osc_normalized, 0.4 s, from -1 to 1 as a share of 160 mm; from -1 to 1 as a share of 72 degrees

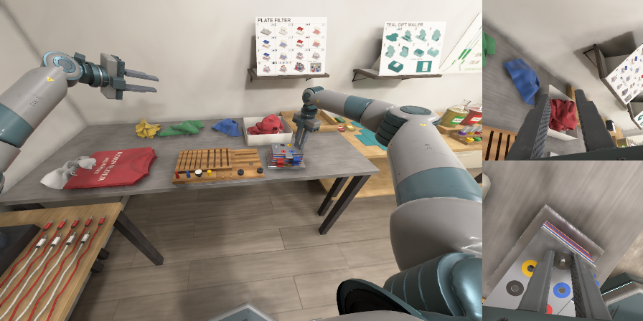R 699 -536 111, 0 0 -100, -98 -18 0, 24. L 906 91 416, 57 -74 -35, -3 -45 89, 34. Base. Head -18 41. Camera 137 -28 610, 72 -24 -66, -31 -95 0

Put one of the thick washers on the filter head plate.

[0.002, 0.004, -0.016, 0.000, 0.000, 0.000, 0.67, 0.000, 0.000, 0.000, 0.000, 0.000, 0.000, 0.46, 0.000, 0.000, 0.000, 0.000, 0.000]
